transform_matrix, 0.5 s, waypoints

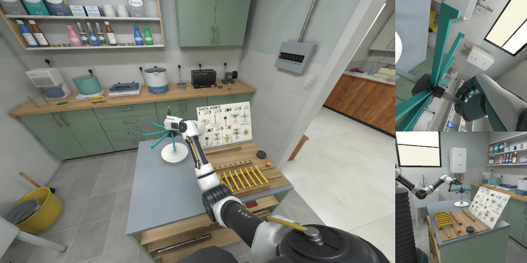R 729 -175 279, 97 -15 -20, 16 99 2, 7, tips 15 35 124, 24 57 125, 6 57 125, -10 43 56, -22 42 51. Base. Camera 71 -41 692, 72 -34 -60, -43 -90 0
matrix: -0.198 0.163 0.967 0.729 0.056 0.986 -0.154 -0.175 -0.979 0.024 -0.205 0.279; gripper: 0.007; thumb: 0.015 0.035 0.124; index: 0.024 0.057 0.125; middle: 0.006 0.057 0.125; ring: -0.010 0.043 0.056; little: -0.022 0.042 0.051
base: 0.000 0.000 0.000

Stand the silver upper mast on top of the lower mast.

matrix: -0.198 0.163 0.967 0.728 0.056 0.986 -0.154 -0.175 -0.979 0.023 -0.205 0.274; gripper: 0.000; thumb: 0.016 0.049 0.120; index: 0.022 0.049 0.123; middle: 0.005 0.050 0.122; little: -0.021 0.042 0.051
